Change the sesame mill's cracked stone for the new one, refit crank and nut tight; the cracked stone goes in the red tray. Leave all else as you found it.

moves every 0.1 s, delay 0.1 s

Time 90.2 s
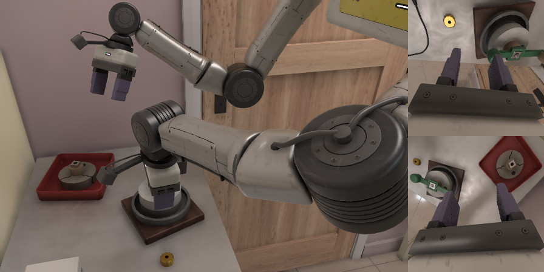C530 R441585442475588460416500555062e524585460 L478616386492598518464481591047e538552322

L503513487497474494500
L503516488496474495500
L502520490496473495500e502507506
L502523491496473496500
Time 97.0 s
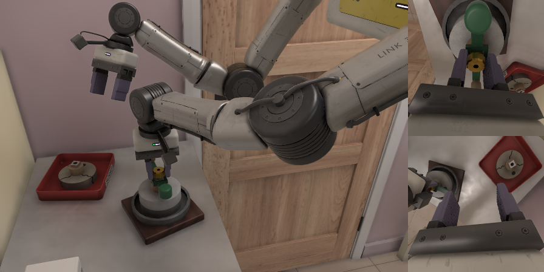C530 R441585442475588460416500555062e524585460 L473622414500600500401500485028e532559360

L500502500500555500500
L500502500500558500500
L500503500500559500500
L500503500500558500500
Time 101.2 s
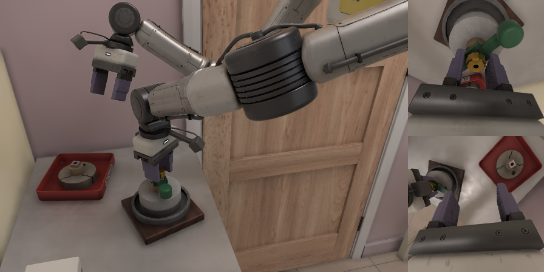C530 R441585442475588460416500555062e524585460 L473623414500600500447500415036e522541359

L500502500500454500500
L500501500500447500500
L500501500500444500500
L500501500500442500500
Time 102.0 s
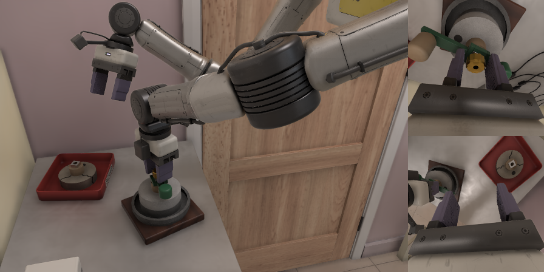C530 R441585442475588460416500555062e524585460 L473623414500600500574500433036e523543359

L500499501500443500500
L500500499500443500500
L500500500500443501500
L500500500500442501500
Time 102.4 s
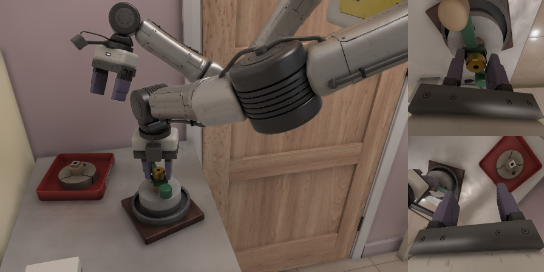C530 R441585442475588460416500555062e524585460 L473623414500600500600500508036e524545359

L500500500500442500500
L500500500500442500500
L500500500500442500500
L500500500500443500500
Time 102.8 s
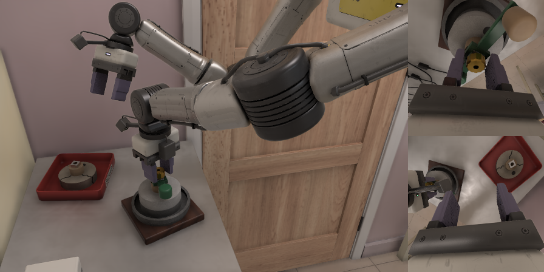C530 R441585442475588460416500555062e524585460 L473623414500600500562500579036e525547358

L500500500500443500500
L500500500500442500500
L500500500500442500500
L500500500500443500500e506510501
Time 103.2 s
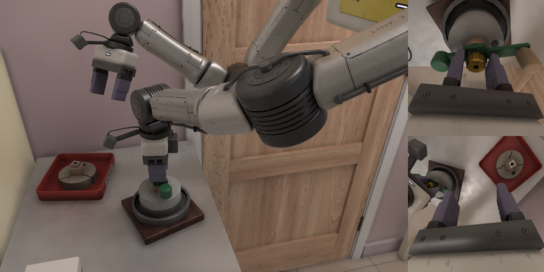C530 R441585442475588460416500555062e524585460 L473623414500600500485500599036e526550358

L500500500500442500500
L500501500500442500500
L500500500500443500500
L500500500500443500500
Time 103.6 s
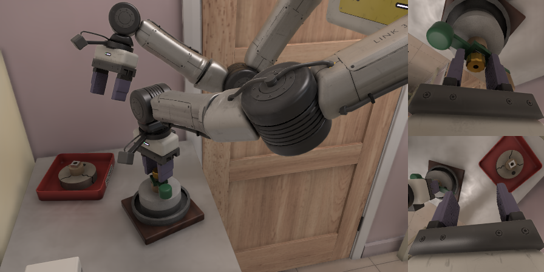C530 R441585442475588460416500555062e524585460 L473623414500600500417500556036e529554359

L500500500500446500500
L500500500499453500487
L500499500499468500500
L500500500500484500500
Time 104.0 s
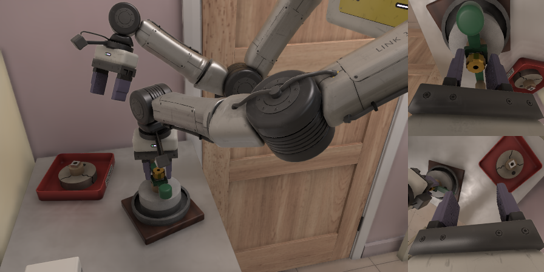C530 R441585442475588460416500555062e524585460 L473623414500600500401500484036e530557360

L500501500500508500500
L500501500500530500500
L500501500500546500500
L500501500500554500495
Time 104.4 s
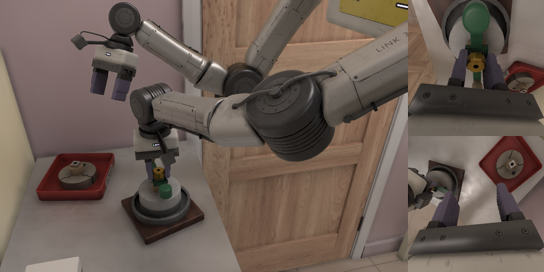C530 R441585442475588460416500555062e524585460 L473623414500600500401500489028e530556360

L500501500500558500500
L500501500500559500500
L500501500500558500500
L500501500500558500500
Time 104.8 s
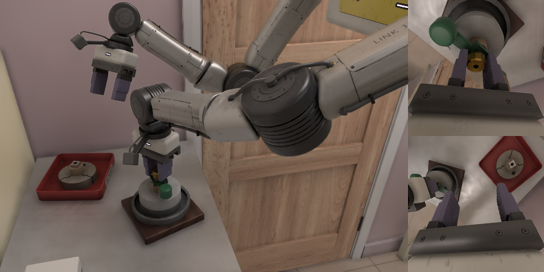C530 R441585442475588460416500555062e524585460 L473623414500600500422500563028e528553359

L500501500500558500500
L500501500500558500500
L500501500500558500500
L500501500500558500500
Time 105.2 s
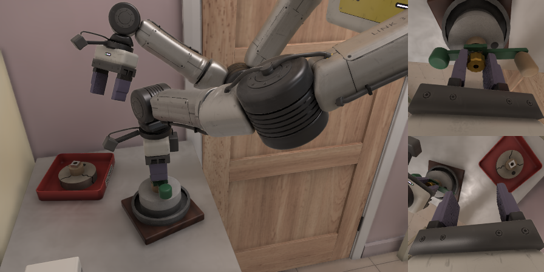C530 R441585442475588460416500555062e524585460 L473623414500600500494500600028e526550358

L500501500500558500500
L500501500499559500500
L500501500499558500500
L500501500499558500500
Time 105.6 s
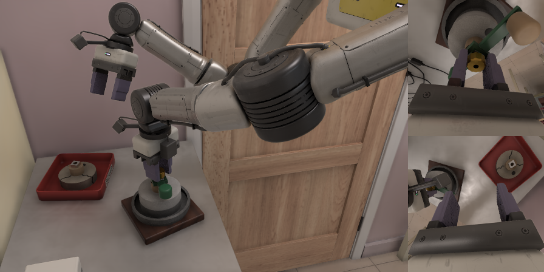C530 R441585442475588460416500555062e524585460 L473623414500600500569500572028e525547358

L500501500499558500500
L500501500499558500500
L500501500499558500500
L500501500499558500500
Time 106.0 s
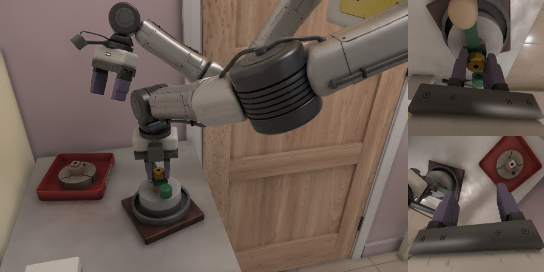C530 R441585442475588460416500555062e524585460 L473623414500600500600500498028e524545358

L500501500500558500500
L500501500500558500500
L500501500499558500500
L500501500500558500500
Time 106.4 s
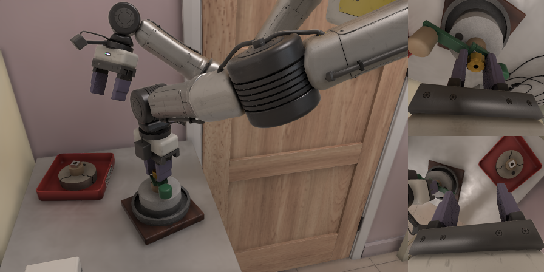C530 R441585442475588460416500555062e524585460 L473623414500600500566500425028e523543359

L500501500500558500500
L500501500500557500500
L500501500500554500500
L500501500500548500510
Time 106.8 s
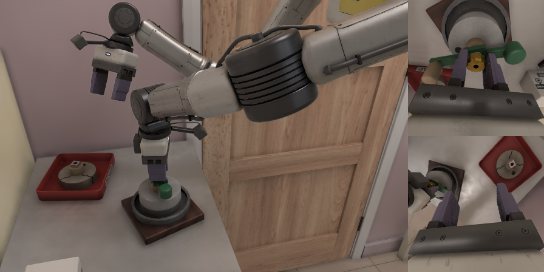C530 R441585442475588460416500555062e524585460 L473623414500600500491500400028e522541359

L500501500500531500508
L500501500500513500500
hold
hold
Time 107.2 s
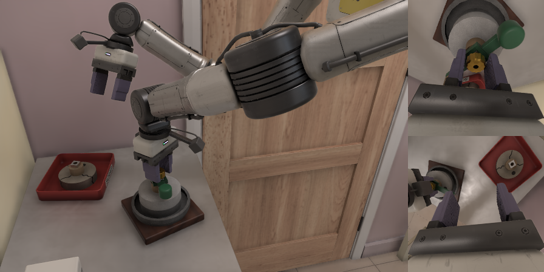C530 R441585442475588460416500555062e524585460 L473623414500600500447500415038e522540360

hold
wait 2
L500500500500483500500
L500500500500464500500
L500500500500451500500
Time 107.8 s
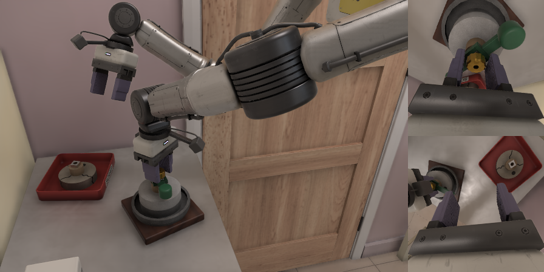C530 R441585442475588460416500555062e524585460 L473623414500600500454500411036e522541360

L500500499500446500500
L500500499500443500500
L500500500500442500500
L500500501500442500500
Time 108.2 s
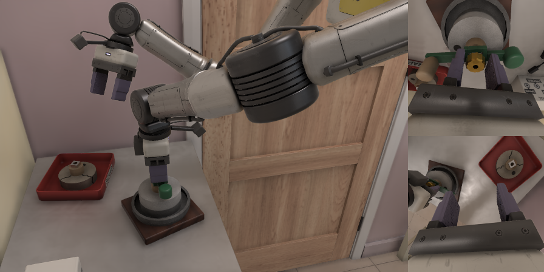C530 R441585442475588460416500555062e524585460 L473623414500600500526500403036e522542359

L500500501500442500500
L500500500500443500500
L500500500500443500500e503508498
L500500500500443501500
